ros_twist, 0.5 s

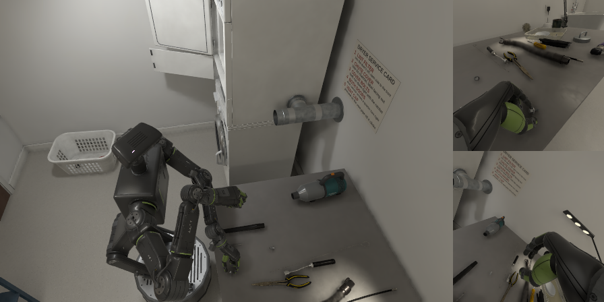R 419 -187 505, 30 7 -95, 92 25 30, 26, tips 15 26 124, 23 67 125, 7 67 125, -10 40 66, -22 39 59. L 391 -264 20, -12 -51 -85, -97 23 0, 14, tips 15 -26 125, 15 -66 125, 6 -44 75, -10 -40 66, -21 -39 59. Base. Camera 373 -818 1492, 2 68 -73, 100 -5 -2

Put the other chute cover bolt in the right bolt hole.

right_twist: {linear: {x: 0.000, y: 0.000, z: 0.000}, angular: {x: 0.00, y: 0.00, z: 0.00}}
right_gripper: {position: 0.026}
right_thumb: {thumb_x: 0.000, thumb_y: 0.000, thumb_z: 0.000}
right_index: {index_x: 0.000, index_y: 0.000, index_z: 0.000}
right_middle: {middle_x: 0.000, middle_y: 0.000, middle_z: 0.000}
right_ring: {ring_x: 0.000, ring_y: 0.000, ring_z: 0.000}
right_little: {little_x: 0.000, little_y: 0.000, little_z: 0.000}
left_twist: {linear: {x: 0.000, y: 0.000, z: 0.000}, angular: {x: 0.00, y: 0.00, z: 0.00}}
left_gripper: {position: 0.001}
left_thumb: {thumb_x: 0.000, thumb_y: -0.018, thumb_z: -0.001}
left_index: {index_x: 0.002, index_y: 0.019, index_z: 0.000}
left_middle: {middle_x: 0.000, middle_y: 0.000, middle_z: 0.000}
left_ring: {ring_x: 0.000, ring_y: 0.000, ring_z: 0.000}
left_little: {little_x: 0.000, little_y: 0.000, little_z: 0.000}
cmd_vel: {linear: {x: 0.000, y: 0.000}, angular: {z: 0.000}}
